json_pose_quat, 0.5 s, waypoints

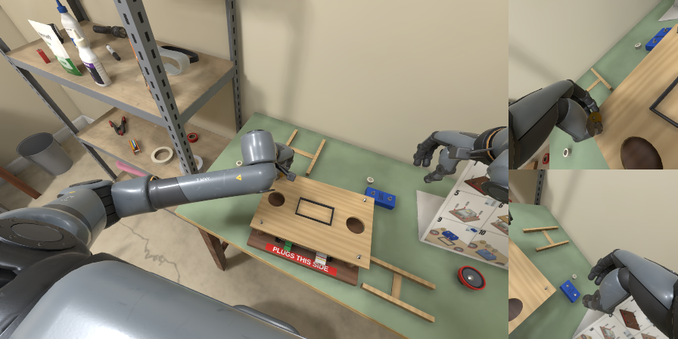R 542 -238 1083, -2 -1 -100, 98 22 -2, 30, tips 17 24 123, 26 70 124, 6 70 125, -13 40 67. L 536 89 928, 0 1 -100, -97 25 0, 17, tips 17 -30 123, 25 -64 124, 6 -62 124, -13 -40 61. Base. Camera 119 25 1494, 57 20 -80, 34 -94 0
{"right": {"position": [0.542, -0.238, 1.083], "rotation": [0.004, -0.626, -0.780, 0.011], "gripper": 0.030, "thumb": [0.017, 0.024, 0.123], "index": [0.026, 0.070, 0.124], "middle": [0.006, 0.070, 0.125], "ring": [-0.013, 0.040, 0.067]}, "left": {"position": [0.536, 0.089, 0.928], "rotation": [0.001, -0.612, 0.791, 0.004], "gripper": 0.017, "thumb": [0.017, -0.030, 0.123], "index": [0.025, -0.064, 0.124], "middle": [0.006, -0.062, 0.124], "ring": [-0.013, -0.040, 0.061]}, "base": [0.000, 0.000, 0.000]}

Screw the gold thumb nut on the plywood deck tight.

{"right": {"position": [0.543, -0.238, 1.083], "index": [0.026, 0.069, 0.124], "ring": [-0.013, 0.040, 0.066]}, "left": {"position": [0.536, 0.091, 0.927], "rotation": [-0.004, -0.152, 0.988, 0.005], "gripper": 0.002, "thumb": [0.019, -0.049, 0.117], "index": [0.024, -0.052, 0.122], "middle": [0.006, -0.055, 0.121], "ring": [-0.013, -0.041, 0.057]}}
